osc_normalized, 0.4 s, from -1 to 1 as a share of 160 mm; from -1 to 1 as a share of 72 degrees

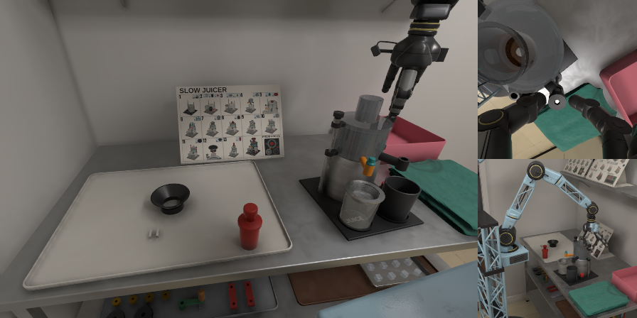R 596 -282 294, 0 0 -100, 72 -69 1, 33, tips 0 -29 175, 30 125 157, 0 27 178, -30 124 157. Camera 83 333 500, 83 -24 -51, -28 -96 1

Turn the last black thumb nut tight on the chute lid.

[0.000, 0.000, 0.000, -0.001, 0.005, 0.529, 0.66, 0.000, 0.021, 0.006, 0.000, 0.000, 0.000, 0.000, -0.030, 0.000, 0.000, 0.000, 0.000]
